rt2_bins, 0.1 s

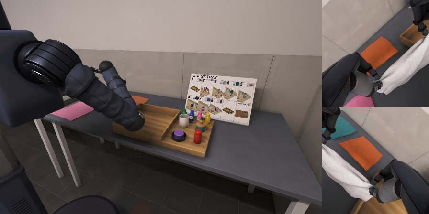R 475 -33 201, 5 9 -99, 96 27 8, 0, tips 16 38 123, 16 55 125, 7 45 63, -10 43 56, -22 42 51. L 463 145 200, 7 -8 -99, -99 15 -8, 0, tips 16 -35 124, 17 -51 125, 7 -45 63, -11 -43 56, -22 -42 51. Base. Camera -175 -688 534, 79 43 -43, 47 -88 -2

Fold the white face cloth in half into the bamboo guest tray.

0 125 115 128 128 128 128 255 128 128 128 128 128 128 128 128 128 128 128 128 128 128 128 125 115 128 128 128 128 255 128 128 128 128 128 128 128 128 128 128 128 128 128 128 128 128 128 128
